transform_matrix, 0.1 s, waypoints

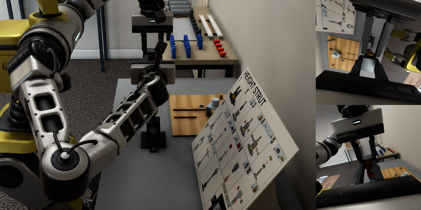R 323 -40 292, 1 100 0, 100 -1 0, 24. L 323 -5 291, 0 1 -100, -100 1 0, 32. Base. Camera 308 -1038 669, 3 89 -46, 100 -3 0
right matrix: 0.002 1.000 0.015 0.323 0.001 -0.015 1.000 -0.040 1.000 -0.002 -0.001 0.292; gripper: 0.024
left matrix: -0.007 -1.000 -0.001 0.323 -1.000 0.007 0.007 -0.005 -0.007 0.001 -1.000 0.291; gripper: 0.032
base: 0.000 0.000 0.000

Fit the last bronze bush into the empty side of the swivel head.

right matrix: 0.001 1.000 0.013 0.323 0.001 -0.013 1.000 -0.031 1.000 -0.001 -0.001 0.292; gripper: 0.000
left matrix: -0.016 -1.000 -0.002 0.322 -1.000 0.016 0.000 -0.011 0.000 0.002 -1.000 0.291; gripper: 0.022
base: -0.001 0.000 0.000
